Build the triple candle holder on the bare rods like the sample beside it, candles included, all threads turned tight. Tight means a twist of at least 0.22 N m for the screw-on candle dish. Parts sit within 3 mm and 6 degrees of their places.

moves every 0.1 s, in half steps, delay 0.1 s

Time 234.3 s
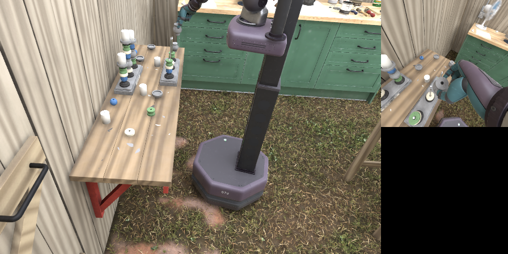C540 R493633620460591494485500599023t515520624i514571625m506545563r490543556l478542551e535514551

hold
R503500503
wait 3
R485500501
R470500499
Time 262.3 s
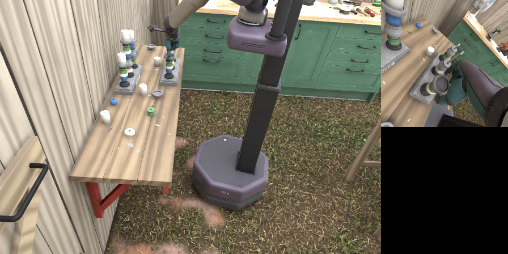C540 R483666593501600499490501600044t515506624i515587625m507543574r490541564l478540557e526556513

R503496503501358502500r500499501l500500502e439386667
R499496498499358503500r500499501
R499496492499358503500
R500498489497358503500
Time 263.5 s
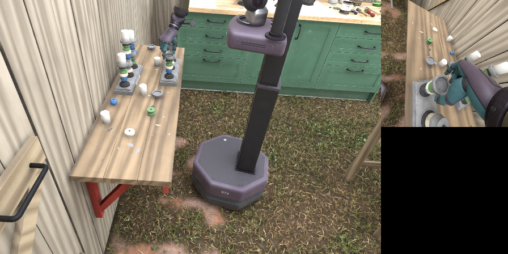C540 R483665593499600500458500409044t515506624i515587625m507543574r490540566l478540559e505540574

R507500502499360498500
R505500502499360498500
R505498502499360498500
R503498503500364500500
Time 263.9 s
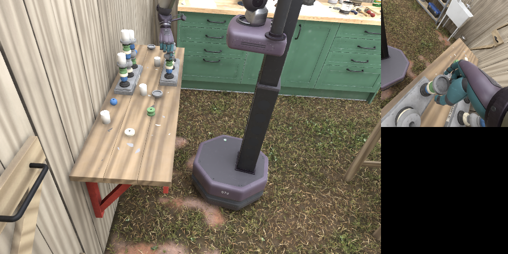C540 R483666593500600500540500408044t515506624i515587625m507543574r490540566l478540559e502548570

R503498503500376500500t500505500i500495500
R503500501500416500500
R503500501499456498500t500505500i500495500
Rt500499500i500495500
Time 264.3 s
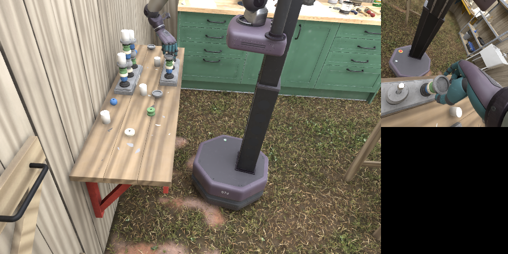C540 R483666593500600500583500444038t515510624i515582625m507543574r490540566l478540559e501551562

R503500501500498500500t500499500i501495500
Ri501495500
Rt500506500i501495500m500500499
Rt501513499i501489498m500500497r500500497l501500498
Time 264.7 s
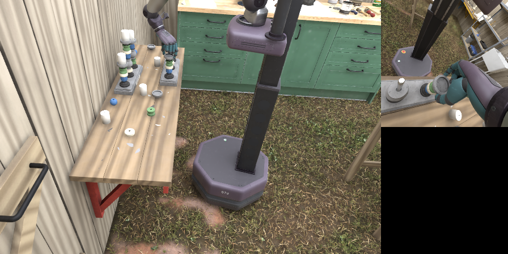C540 R484666593500600500584500445037t515509624i515579626m507543574r490540566l478540559e501551562

R501500502500508500500t501519498i501483497
R501500502500542500500m500500497r500500497l501500497
R501500502500582500500t501518498i502481497m500500497r500500497
R501500502500616500500m500500497r500500497l500500498
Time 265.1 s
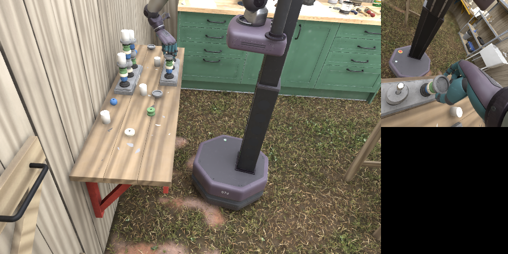C540 R483666593500600500576500435034t515512624i515578625m507543571r490540563l479540557e501551563

R501498502500632500500i502482497m500500497r500500497l500500498
R501498502500640500500m500500497r500500497l500500498
R501500502500640500500
R501500504500640500500m500500497r500501497l500501498e521456522
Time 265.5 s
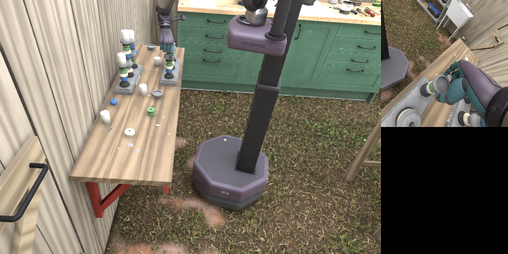C540 R483666593501600500499500400034t515512624i516578625m507544566r490540559l479540554e503545573

R501498504501640502500
R501498504501640502500
R501500504501640502500i501482497m500501498r499501499l500501498e526458484
R501500504500640500500
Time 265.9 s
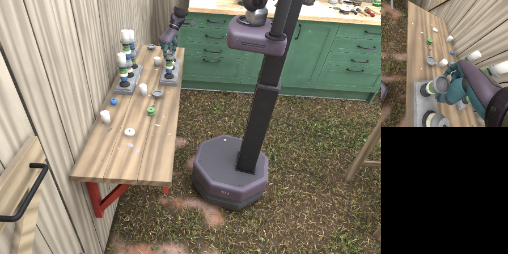C540 R483666593500600500432500427034t515512624i516578625m507544564r490541557l478541553e506539574

R503500503500640500500e521474436
R503500503500640500500r500502499
R504500505502640499500e526494379
R504500505502640499500
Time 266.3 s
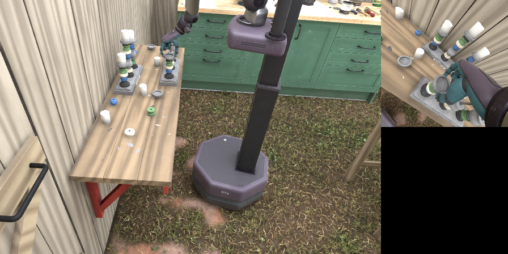C540 R483666593500600499400500501034t515512624i516578625m507545563r490542556l478541551e510534566

R507500506504640499500
R507500506502640499500
R508500503502640499500
R504500500500638500500e574632296
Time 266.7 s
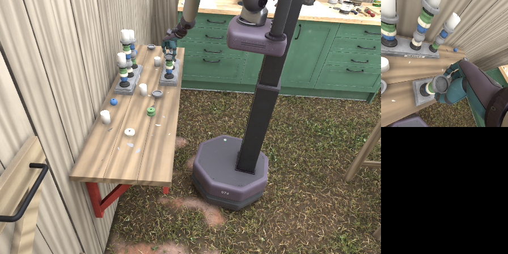C540 R483666594501600500434501575034t518512624i516577625m507545563r490543556l478541551e517536540

R502500495501636502500t497519497e564654332
R500500496503634501500
R501500497502636499500
R502500499501638497500
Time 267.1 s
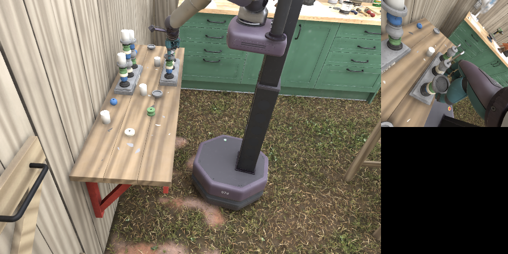C540 R483666593499600499519501598034t515513624i516578625m507545563r490543556l478541551e527563510

R501500502499640498500
R503500501499640498500
R503498501499640498500
R503500501499636498500t502517498e420518599
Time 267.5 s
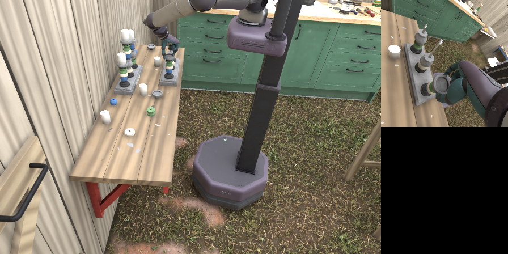C540 R483666593499600500585500552034t514513624i516578625m507545563r490543556l478541551e515571520

R501500502497626499500t502514499i501485498
R501498502497590499500t500505500i500495500
R503496503498544501500t500499500i500501500
R503496503498478501500t500497500i500503500e509506484
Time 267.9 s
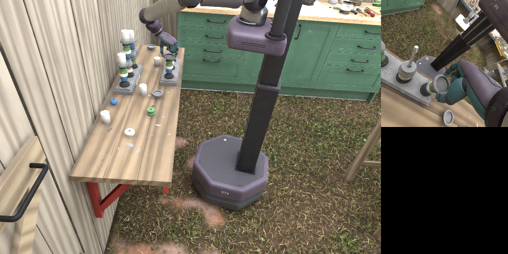C540 R483666593500600500600500496035t514512624i515579626m507545563r490543556l478541551e506572533

R503498503500424500500t500495500i500504500
R503498501500386500500t501494500i500507500m500499505r500499502l500499501
R501498502500368500500t501497500m500498507r500498506l501498505
R501498504500362500500i500503500m500498507r500498504l500499504
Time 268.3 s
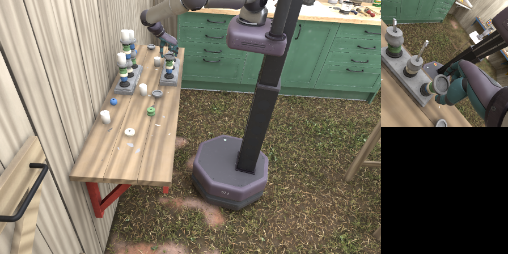C540 R483666593500600499588500548044t515506624i515586626m507543567r490542558l478540552e514572521

R501498504500358500500t500501500m500500506r500497504l500499503e583470419
R503498501501358502500m500501504r500498504l500500502
R501498502501358502500m500501503
R503498503503360501500l501500502
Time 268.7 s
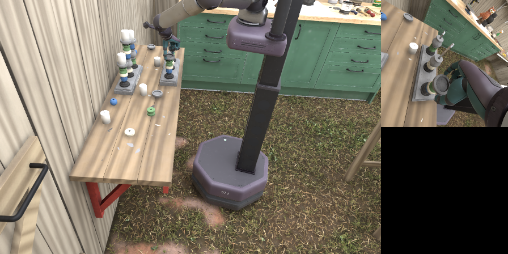C540 R483666593500600498533501594043t515507624i515586626m507543573r490539563l478540556e524567512

R504498505503364501500r500500502
R504498505503366501500r500501501l500500502
R501498504501366502500r500501501l500500502e432360686
R498496501501364502500r500501501
